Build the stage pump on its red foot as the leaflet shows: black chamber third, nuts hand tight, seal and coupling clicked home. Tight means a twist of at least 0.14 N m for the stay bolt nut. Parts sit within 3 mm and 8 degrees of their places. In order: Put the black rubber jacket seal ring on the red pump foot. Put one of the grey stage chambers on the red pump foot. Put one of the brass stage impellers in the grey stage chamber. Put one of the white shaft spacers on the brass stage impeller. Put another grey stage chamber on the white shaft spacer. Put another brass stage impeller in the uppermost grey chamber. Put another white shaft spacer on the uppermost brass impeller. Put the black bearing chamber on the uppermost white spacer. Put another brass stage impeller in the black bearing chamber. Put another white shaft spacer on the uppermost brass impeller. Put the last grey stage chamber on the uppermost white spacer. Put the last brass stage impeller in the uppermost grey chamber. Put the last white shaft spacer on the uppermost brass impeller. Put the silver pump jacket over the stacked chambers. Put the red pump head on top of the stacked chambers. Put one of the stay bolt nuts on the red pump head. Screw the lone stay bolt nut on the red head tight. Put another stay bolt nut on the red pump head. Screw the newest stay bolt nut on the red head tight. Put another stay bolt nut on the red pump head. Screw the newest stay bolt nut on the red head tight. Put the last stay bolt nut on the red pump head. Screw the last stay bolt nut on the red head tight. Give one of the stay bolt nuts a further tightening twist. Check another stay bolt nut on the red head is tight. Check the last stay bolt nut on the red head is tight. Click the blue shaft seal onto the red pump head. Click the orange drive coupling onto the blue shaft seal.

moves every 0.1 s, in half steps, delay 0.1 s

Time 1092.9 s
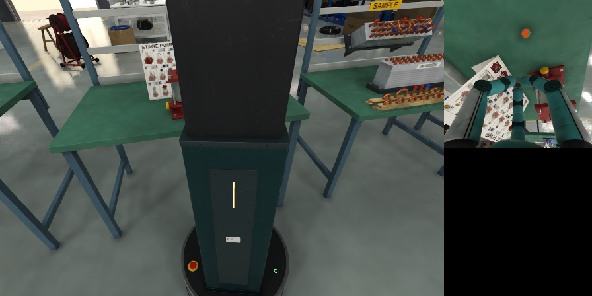C537 R506575538481597514435498424012t500486652i512507652m487508652e508537454

Rm513491493
Rm513491492
Rm513491492
Rm513491492
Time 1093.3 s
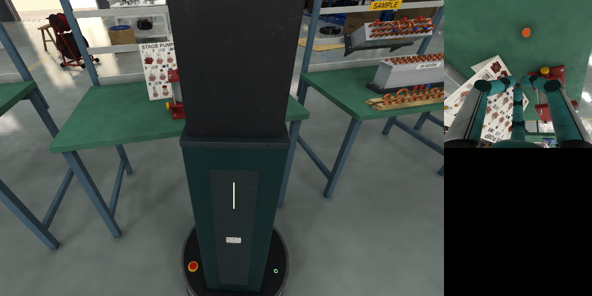C537 R505575539481597513435497424012t500486652i512507652m487508652e508537454

Rm512491493
Rm512491493
Rm512491493
Rm512491493
